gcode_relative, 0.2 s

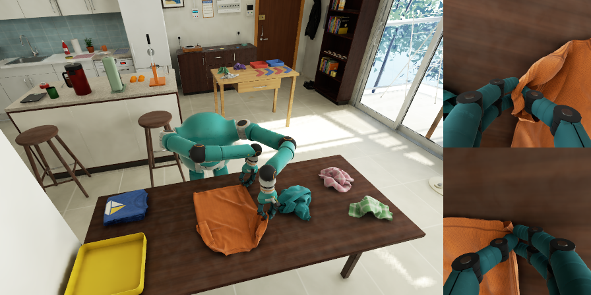R 360 171 28, 1 -21 -98, 0 98 -21, 0, tips 0 -8 146, 12 3 147, -12 2 147. L 645 190 86, 16 1 -99, 17 -98 2, 0, tips 0 7 147, 12 -6 148, -12 -8 147. Base. Camera 1272 -116 959, -81 14 -58, 20 98 -5

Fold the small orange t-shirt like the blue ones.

T1 G91 G1 X0.2 Y-6.0 Z7.1 A3.8 B-0.1 C0.0 S0.1
T2 G91 G1 X-0.1 Y-12.2 Z5.8 A1.7 B-0.8 C-1.6 S0.0
